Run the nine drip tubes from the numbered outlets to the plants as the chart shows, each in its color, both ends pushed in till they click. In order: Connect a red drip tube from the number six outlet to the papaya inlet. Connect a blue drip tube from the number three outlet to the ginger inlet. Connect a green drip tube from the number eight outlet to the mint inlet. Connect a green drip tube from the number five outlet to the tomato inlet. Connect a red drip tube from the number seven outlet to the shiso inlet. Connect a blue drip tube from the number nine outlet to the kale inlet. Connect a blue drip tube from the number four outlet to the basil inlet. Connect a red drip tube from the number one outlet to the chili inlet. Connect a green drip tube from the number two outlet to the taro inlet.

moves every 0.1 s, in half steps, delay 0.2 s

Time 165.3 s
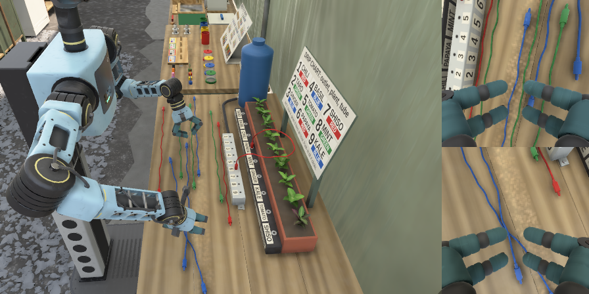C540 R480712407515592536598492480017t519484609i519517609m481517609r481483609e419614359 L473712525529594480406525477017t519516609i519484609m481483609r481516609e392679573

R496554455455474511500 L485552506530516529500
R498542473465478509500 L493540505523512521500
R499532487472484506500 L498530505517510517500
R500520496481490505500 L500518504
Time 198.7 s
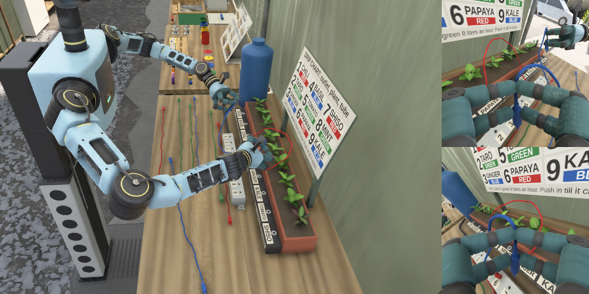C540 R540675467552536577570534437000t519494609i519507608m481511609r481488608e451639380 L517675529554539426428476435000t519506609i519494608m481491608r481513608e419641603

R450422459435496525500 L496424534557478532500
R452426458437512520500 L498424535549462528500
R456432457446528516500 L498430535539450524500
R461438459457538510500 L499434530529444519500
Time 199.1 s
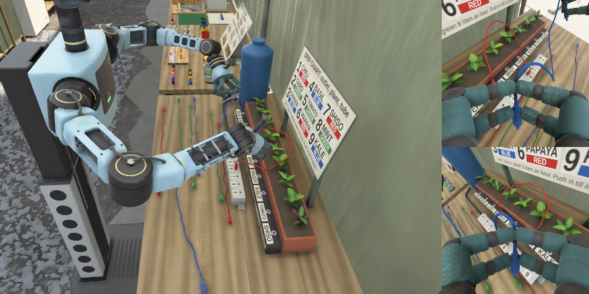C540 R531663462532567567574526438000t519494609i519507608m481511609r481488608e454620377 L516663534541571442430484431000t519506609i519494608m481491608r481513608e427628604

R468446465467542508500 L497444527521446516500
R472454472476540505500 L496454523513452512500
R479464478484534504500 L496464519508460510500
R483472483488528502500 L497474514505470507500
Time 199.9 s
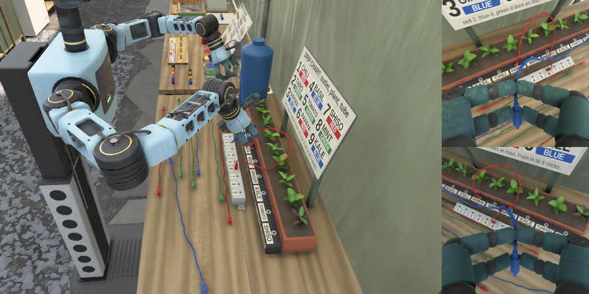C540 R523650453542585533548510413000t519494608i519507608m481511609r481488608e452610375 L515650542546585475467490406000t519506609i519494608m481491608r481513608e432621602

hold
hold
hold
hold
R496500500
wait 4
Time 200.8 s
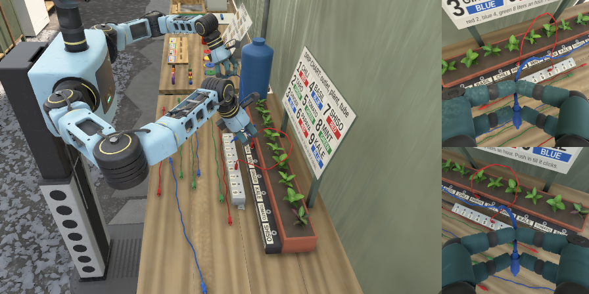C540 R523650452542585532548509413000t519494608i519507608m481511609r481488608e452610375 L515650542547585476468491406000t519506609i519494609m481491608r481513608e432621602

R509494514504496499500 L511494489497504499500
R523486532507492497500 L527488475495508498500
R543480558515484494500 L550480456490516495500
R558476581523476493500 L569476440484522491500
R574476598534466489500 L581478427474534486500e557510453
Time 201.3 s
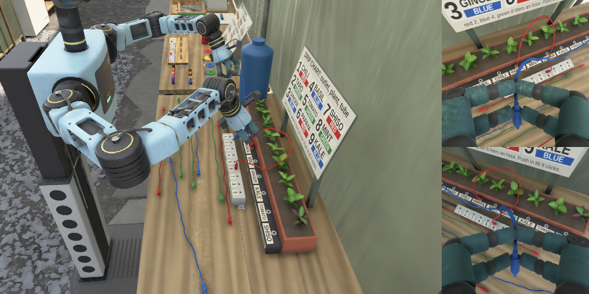C540 R525649455541584535550511414000t519494609i519507608m481511609r481488608e453610376 L517649540547585474466490406000t519506609i519494609m481491608r481513608e433621601

R580480609546458485500 L587482418463542482500
R573492603554456479500 L574494423452546475500
R563506587559458475500 L558508433446544469500
R548524565562466472500 L537526450440538465500
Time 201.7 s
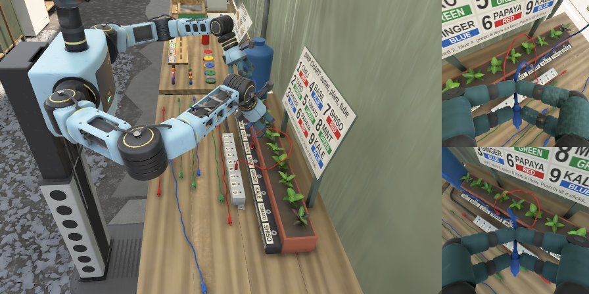C540 R537645472535572559568524430000t519494609i519507608m481511609r481488608e462614387 L531645527544575451447478419000t519506609i519494608m481491608r481513608e443623593

R539538547561476470500 L519538465434530461500
R529556532558488467500 L502554478432520457500
R522570519555500464500 L491568488432506455500
R516588509548516463500 L482586498436488454500
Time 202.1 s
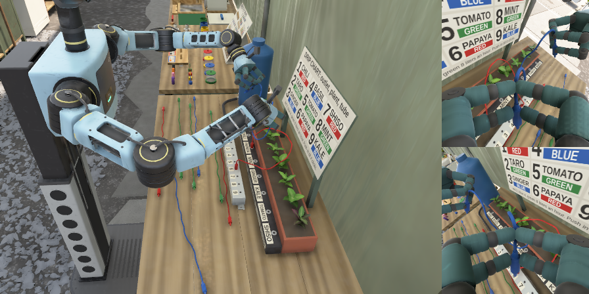C540 R544649483532545583581532452000t519494609i519507608m481511609r481488608e464629392 L536649519543546422427466440000t519506609i519494608m481491608r481513608e442637590

R511604502541532461500 L474602504444470455500
R507614495527546464500 L469612508461450459500
R503616492515556466500 L466616511478434465500
R500608489504560471500 L464610512496426474500
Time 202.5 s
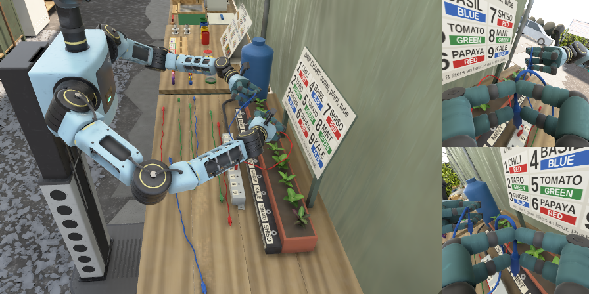C540 R547663484547518587582527450000t519494609i519507608m481511609r481488608e457650394 L534662518557510418425466444000t519506609i519494608m481491608r481513608e429658587

R496598491496562474500 L465600509510422481500
R495588491492560478500 L466588506520422486500
R492582495488558479500e461560543 L469580503527424486500e452538465
R492576497486556480500e460560558 L470574501533426485500e462544446
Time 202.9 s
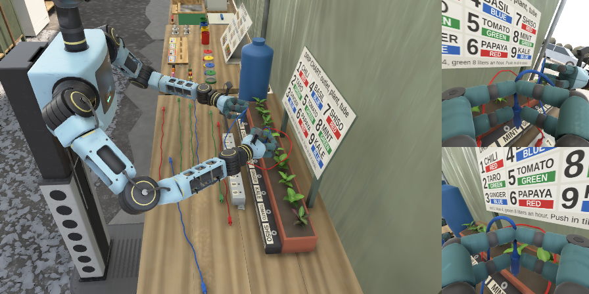C540 R548679482573509568566517427000t519494609i519507608m481511609r481488608e448663398 L530679520584502446448475418000t519506609i519494608m481491608r481513608e414671581

R492576497483554479500e460560571 L471574498536428487500
R492574495484548480500 L471572498536434488500
R490572497485542482500 L473572497534442489500
R490574497489528487500 L473572497525460493500
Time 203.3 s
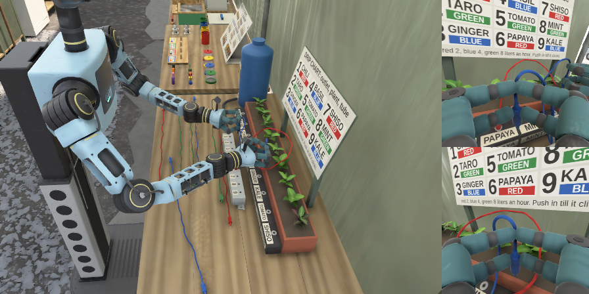C540 R548691481589504545545504411000t519494609i519507608m481511609r481488608e443671407 L527690521598501481481494402000t519506609i519494608m481491608r481513608e408678572

R491572499 L475572497
R492566501 L478566498
R494554500 L481554496
R496534500500502500500 L489534498
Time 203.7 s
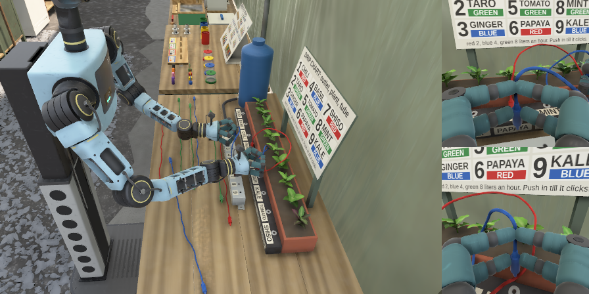C540 R547702481594501534534498406000t519494609i519507608m481511609r481488608e441674415 L523701521600499498498505400000t519506609i519494608m481491608r481513608e407681564

hold
R498506501
hold
hold
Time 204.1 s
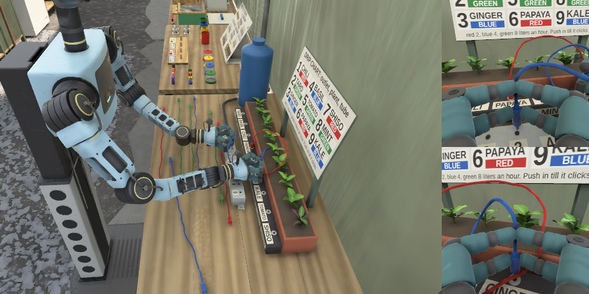C540 R547706481594501533533498406000t519494609i519507608m481511609r481488608e442674417 L522706521600499498498505400000t519506609i519494608m481491608r481513608e407682563

hold
R499502498 L496504501499500498500
R499506498 L494508502
R499510498 L494510502
R498510501 L496510501501500497500
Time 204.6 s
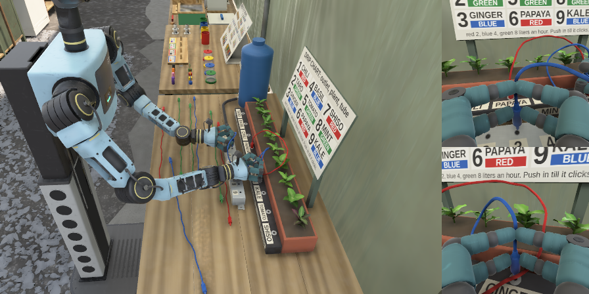C540 R547707481594501533533498406000t519494609i519507608m481511609r481488608e442674417 L522706521600499498498505400000t519506609i519494608m481491608r481513608e407682563

R498510501 L500510500
R500510500 L502510499
R500512500 L500512500
R500510500r500508496 L500512500
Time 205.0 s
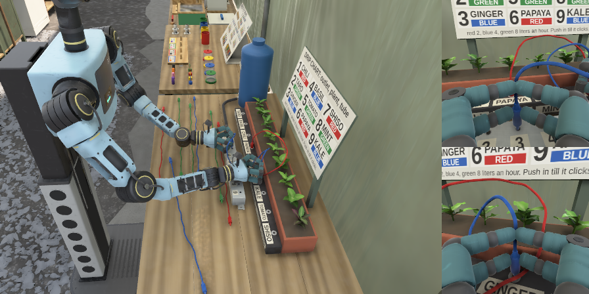C540 R547708481594501533533498406000t519494609i519507608m481511609r481488608e443674418 L522708521600498498498505400000t519506609i519494608m481491608r481513608e408681562

R498508501
Lt500496498i500505497m500503499r500497499
Lt500497498i500503498m500501499r500499500
L500502500
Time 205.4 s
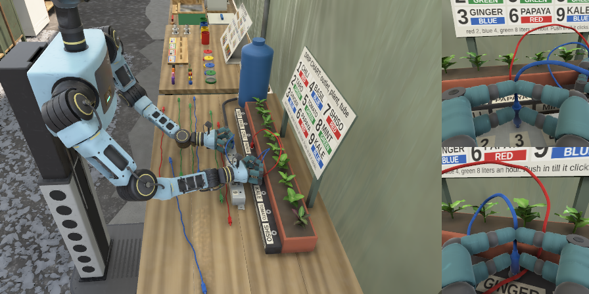C540 R547709481594501533533498406000t519494609i519507608m481511608r481488608e443674419 L522709521600498498499505400000t519506609i519494608m481492607r481512607e408681562

Lt500497498i500504498m500502499
R499502498 Lr500498499
Lt500496498i500505497m500503499
Lt500496497i500506496m500503498r500497498
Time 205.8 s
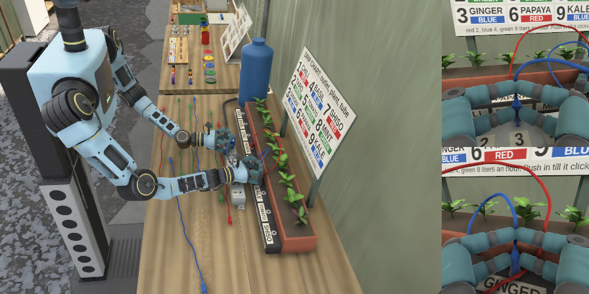C540 R547710481594501533533498406000t519494609i519507608m481511608r481488609e443674419 L522710521600498498499505400000t519506609i519494608m481492607r481512607e409681562

Lt500495497i500507496m500504498r500496498
Lt500495496i500507495m500504497r500495497
Lt500496498i500505497m500502499r500497499
Lt500499499i500502499m500499500r500500501
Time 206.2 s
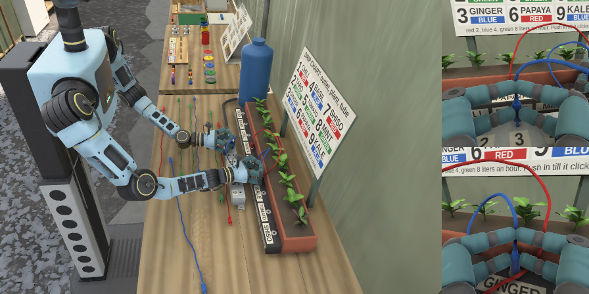C540 R547710481594501533533498406000t519494609i519507608m481511608r481488609e443674419 L522710521600498498499505400000t519505609i519494608m481493607r481512607e409681562

Li500501499
Lm500500501
Lm500501500
Lm500501500
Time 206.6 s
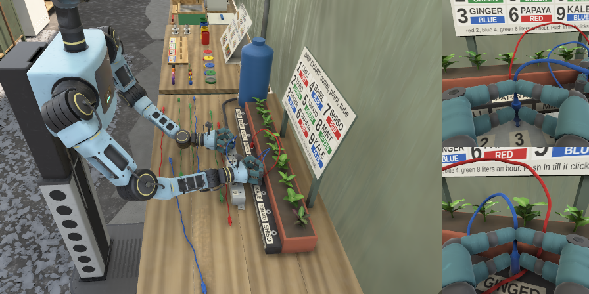C540 R547710481594501533533498406000t519494609i519507608m481511608r481488609e443674419 L522710521600498498499505400000t519506609i519493609m481492607r481512608e409681562

Rt500507494i500489491m500488491r500512491 L496500500t500499499
R499504498t500510491i500485487m500484487r500516487 L492502501
R499506498r500516486 L491504499
L492506501
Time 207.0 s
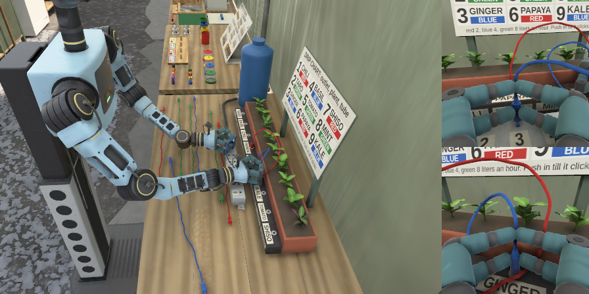C540 R548710481594501533533498406000t519494608i519507608m481511608r481488608e443674419 L522710521600498498499505400000t519506609i519493609m481492608r481512608e408681562

R497510499 L496508500i500501499
R499512498r500516487 L497510499
R499516498 L500512500
R499518498 L500512500t500499499
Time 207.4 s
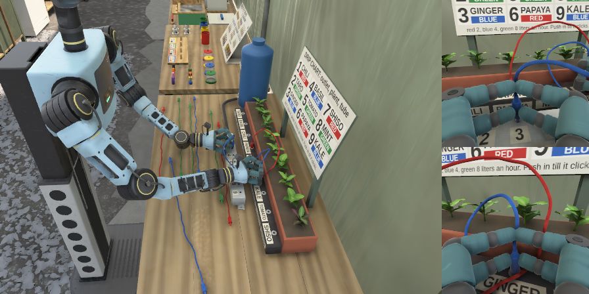C540 R547710481594501533533498406000t519494608i519506608m481510608r481488608e444674420 L521711521600498498499505400000t519506609i519493609m481493608r481512608e408682562

R497518499 L500512500
R497514499
hold
hold
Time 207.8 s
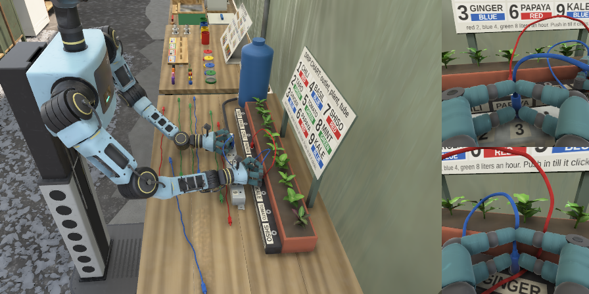C540 R548712481594501533533498406000t519494608i519506608m481510608r481488608e444673421 L520712521600498498498505400000t519506609i519493609m481493608r481512608e409682562

hold
hold
hold
hold
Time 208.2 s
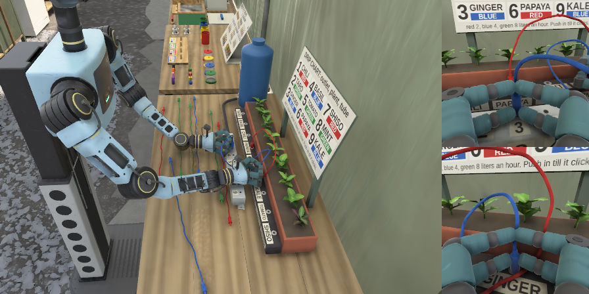C540 R547712481594501533533498406000t519494608i519506608m481510608r481488608e444673421 L520713521600498498498505400000t519506609i519493609m481493608r481512608e409682562

L504502500
hold
hold
hold
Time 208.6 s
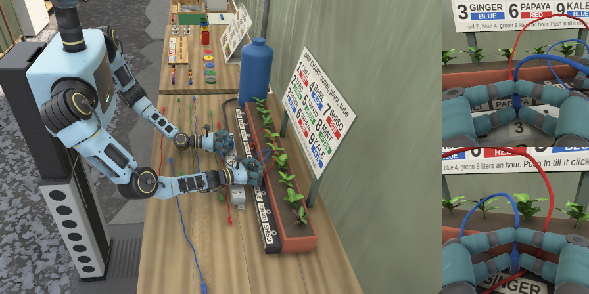C540 R547712481594501533533498406000t519494608i519506608m481510608r481488608e444673421 L520713521600498498499505400000t519506609i519493609m481493608r481512608e409682561

hold
hold
R497504499
R497498499 L500500500
R497496499
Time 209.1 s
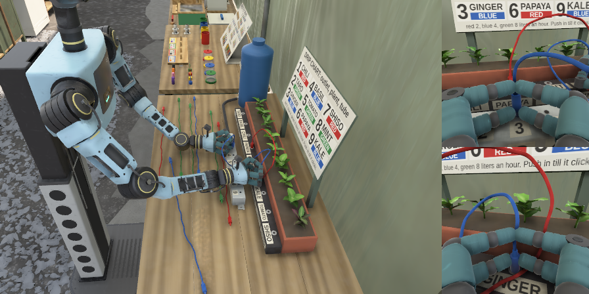C540 R547712481594501533533498406000t519494608i519506608m481510608r481488608e444673421 L521713521600498498499505400000t519506609i519493609m481493608r481512608e409682561

hold
L497502499
hold
L497504499
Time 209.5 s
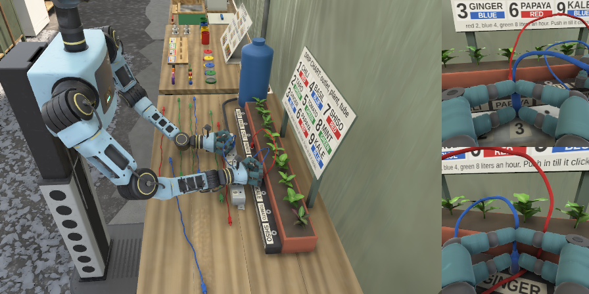C540 R547712481594502533533498406000t519494608i519506608m481510608r481488608e443674420 L521713521600498498499505400000t519506609i519493609m481493608r481512608e409682562

hold
hold
hold
R499498498499500498500
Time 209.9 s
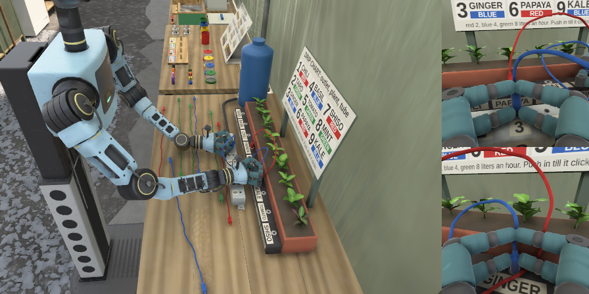C540 R547712481594501533533498406000t519494608i519506608m481510608r481488608e443674420 L521714521600498498499505400000t519506609i519493609m481493608r481512608e409682561

hold
L496498500
hold
L496498500
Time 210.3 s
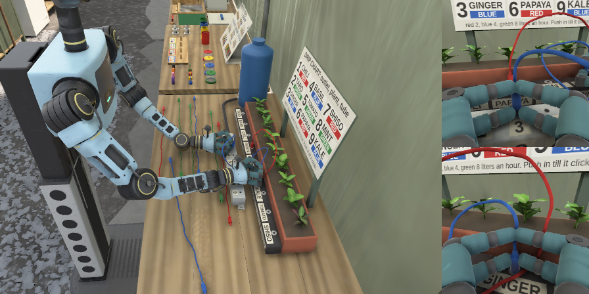C540 R547712481594501533533498406000t519494608i519506608m481510608r481488608e443674420 L521714521600498498498505400000t519506609i519493609m481493608r481512608e409682561

hold
hold
hold
hold
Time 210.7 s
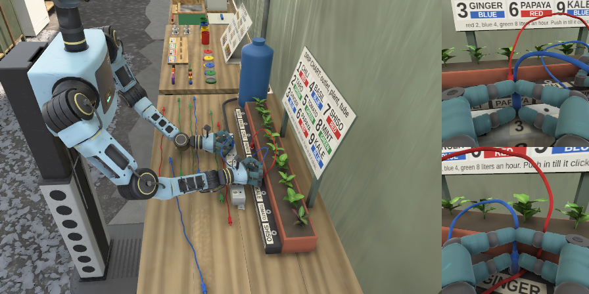C540 R547712481594501533533498406000t519494608i519506607m481510608r481488608e443674420 L520713521600498498499505400000t519506609i519493609m481493608r481512608e409682561

Ri500486488 L497498499
Rt500504495i500492493m500490492r500511492 L497496499
Rt500495499i500503499m500500498r500501498
Rt500490501i500511502m500507501r500495501
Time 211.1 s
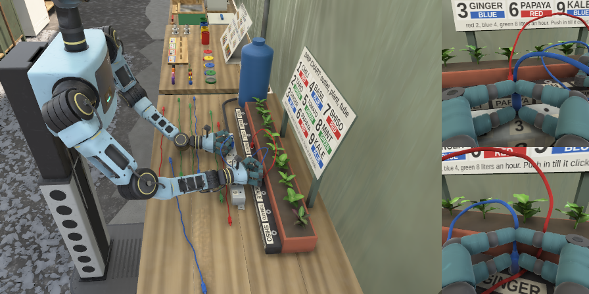C540 R547712481594501533533498406000t519494608i519506608m481510608r481488608e443674420 L520713521600498498499505400000t519506609i519493609m481493608r481512608e408682562

Rt500489502i500513502m500508501r500494501 L497498499
Rt500492502m500508502r500495501 L497500499
Rt500497501i500504501r500496501
Ri500501500m500505501r500497500
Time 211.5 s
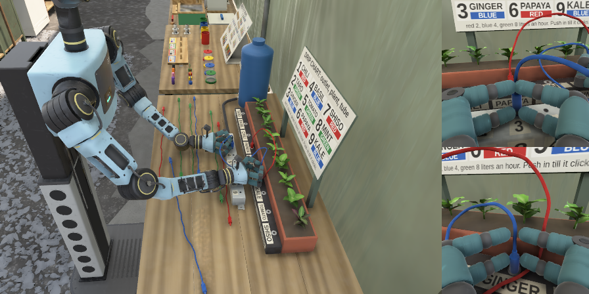C540 R547711481594501533533498406012t519485608i519514609m481514608r481485609e443674420 L520713521600498498499505400000t519506609i519493609m481493608r481512608e408682562

Rm500504501 Lt500497497i500505496m500503497r500497497
Lt500496497i500506496r500496497
Lt500496497i500506496m500504497r500496497
Rm500502502 Lt500495497i500507496r500496497
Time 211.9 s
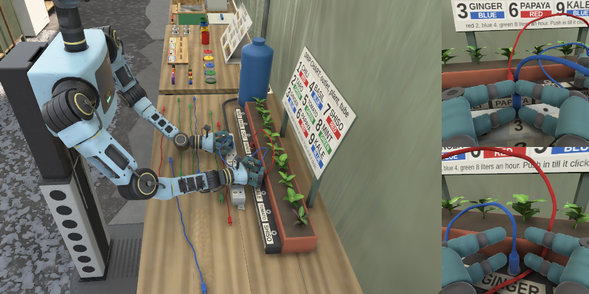C540 R548711481594501533533498406019t519482609i519518609m481519609r481481609e444674420 L520713521600498498499505400000t519506609i519494608m481493607r481511608e408682562

Rm500501502 Lm500505497r500495497
Rr500500501 L498498501500498504500t500494496i500508495m500506496r500494496
Rr500501500 L500498500500498511500e495500504
Rm500501501 L501498502499500515500t500493495i500509494m500507495r500493495
L502498499500500517500t500493496m500504497r500496498
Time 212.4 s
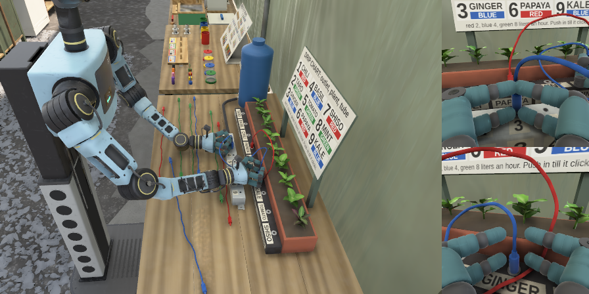C540 R548711481594501533533498406019t519482609i519518609m481519609r481481609e444674420 L520713521600499499499505400000t519505609i519495608m481493607r481511607e408682561

Rm500500501 L500498500i500510494r500496498
Lt500493495i500510493m500504497r500496497
Lt500494495i500509493m500503498r500497498
Rr500501500 Li500509493
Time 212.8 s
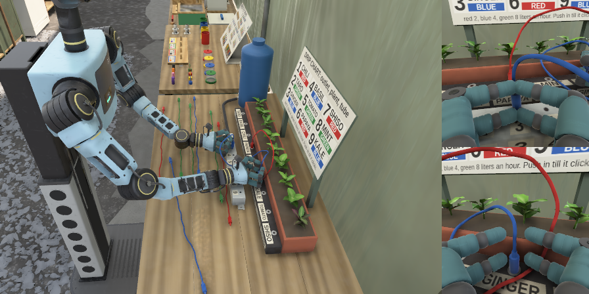C540 R547711481594501533533498406019t519482609i519518609m481518610r481482609e443674420 L521713521600507499499505400000t519505609i519494609m481496605r481508606e407682562

Lt500491494i500513491m500506496r500494496
Rm500501500 Lt500491493i500513490m500507495r500493495
Rm500500499
Lt500490492i500514488m500508494r500492494
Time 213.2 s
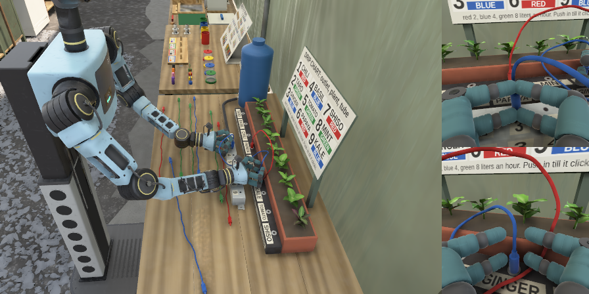C540 R548711481594501533533498406019t519482609i519518609m481518610r481483609e443674420 L521713521600507499499505400000t519505609i519495609m481496605r481508605e406682562

Li500514489
Lt500496495i500508493m500502498r500496498
Rr500499500 Lt500505499i500497498m500494502r500503502
L500498500t500510500i500490501m500488504r500508504
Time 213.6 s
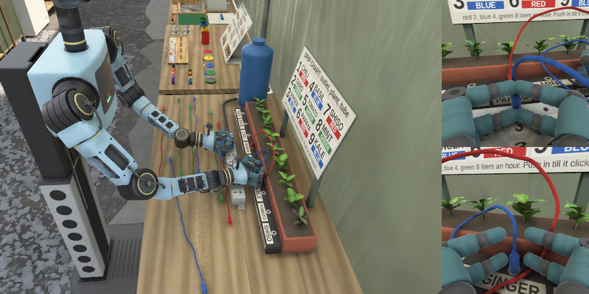C540 R547711481594501533533498406019t519482609i519518609m481518609r481483609e443674420 L521713521600507499499505400000t519504609i519495609m481497605r481507605e406682562

L500498500499500498500t500509500i500490501
Rm500501501 L502498499497500497500t500506501
L502496499
L504494499496500495500r500501500
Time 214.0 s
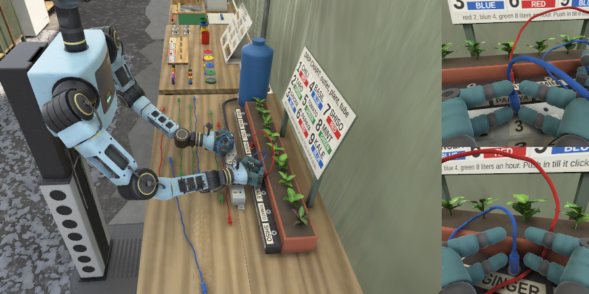C540 R547711481594501533533498406019t519482609i519518609m481517609r481482609e443674420 L521713521600507499499505400011t519514609i519487609m481487609r481514609e407682562

L504494499495500493500
Rm500500501 L506494498495500491500
L506494498495500491500
L506494498495500493500
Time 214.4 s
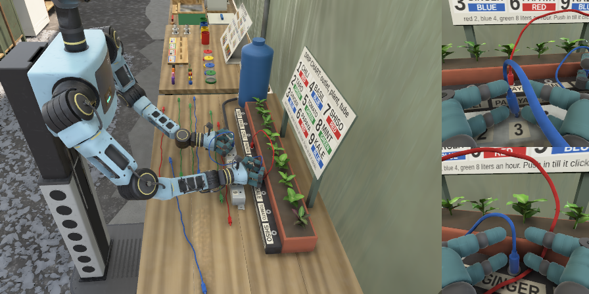C540 R547711481594501533533498406019t519482609i519518609m481518609r481482609e443674420 L522713521600504499499503400014t519515609i519485609m481485609r481515609e408682562

hold
L502496499499500496500
Rm500501500 L499498498
hold
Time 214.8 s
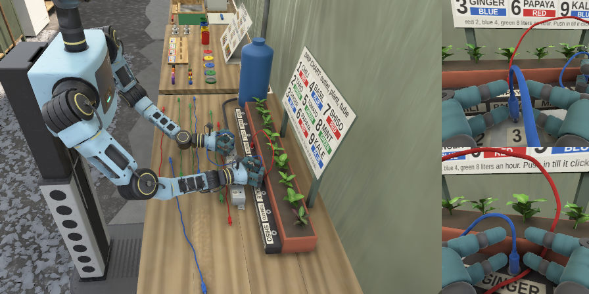C540 R548712481594501533533498406019t519482609i519518609m481517610r481482609e443674420 L523712521600501499499500400014t519515609i519484609m481485609r481515609e409682561

hold
hold
hold
hold
